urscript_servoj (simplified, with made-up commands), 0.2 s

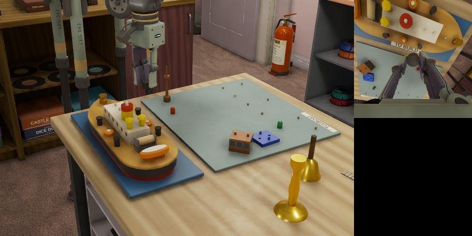R joints -35 110 83 105 69 92 5, 667 -164 163, -1 0 -100, -97 -24 1, 28. Torso joints 584. Base. Camera 1593 -656 587, -75 47 -46, 53 85 0
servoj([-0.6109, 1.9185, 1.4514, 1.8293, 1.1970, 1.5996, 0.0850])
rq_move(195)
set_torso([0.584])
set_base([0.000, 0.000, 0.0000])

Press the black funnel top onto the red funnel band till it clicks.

servoj([-0.4728, 1.9377, 1.4802, 1.6893, 1.1937, 1.6089, 0.0349])
rq_move(214)
set_base([0.000, 0.000, -0.0002])
